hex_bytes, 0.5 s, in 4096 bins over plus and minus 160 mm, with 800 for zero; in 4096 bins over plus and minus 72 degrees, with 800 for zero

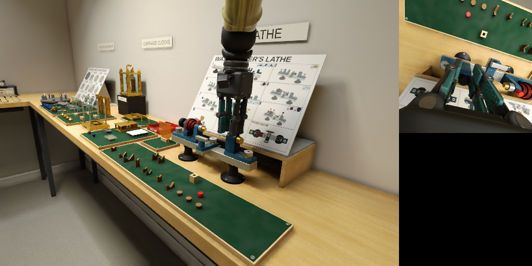R 91 161 599, -1 100 0, -69 -1 72, 26. Base. Camera 305, 1 29 96, 100 -3 0

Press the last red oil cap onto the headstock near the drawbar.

8037FE7A0800800800B70800800800
